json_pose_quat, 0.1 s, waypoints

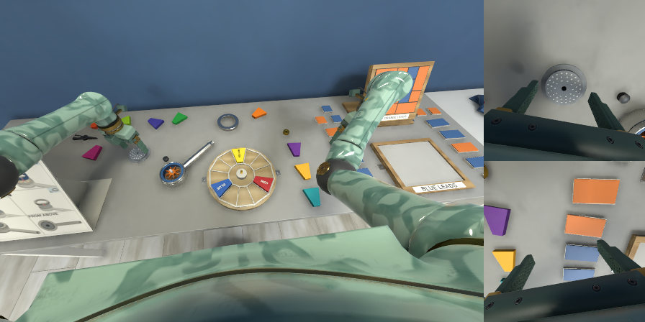R 472 -451 921, 1 0 -100, 29 -96 1, 110. L 570 379 860, 1 -1 -100, -37 -93 1, 88. Base. Camera 123 -9 1394, 52 -7 -85, -12 -99 0
{"right": {"position": [0.472, -0.451, 0.921], "rotation": [0.002, 0.989, 0.145, 0.004], "gripper": 0.110}, "left": {"position": [0.570, 0.379, 0.860], "rotation": [0.006, 0.982, -0.190, 0.004], "gripper": 0.088}, "base": [0.000, 0.000, 0.000]}

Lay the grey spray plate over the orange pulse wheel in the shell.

{"right": {"position": [0.471, -0.451, 0.920], "rotation": [0.002, 0.989, 0.145, 0.003]}, "left": {"position": [0.568, 0.379, 0.836], "rotation": [0.001, 0.982, -0.188, 0.000]}, "base": [0.000, 0.000, -0.001]}
